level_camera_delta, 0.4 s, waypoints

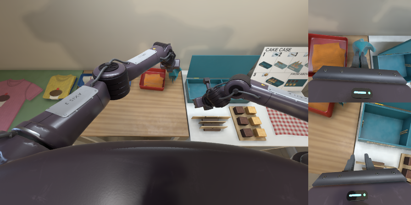R 250 595 312, 0 93 37, 97 -9 24, 30. L 117 599 575, 24 84 48, 97 -18 -17, 3. Base. Head 0 62. Camera 755, 0 88 47, 100 0 0

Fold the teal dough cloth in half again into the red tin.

R500500500 L499501500500500500498 B500500500 E500500
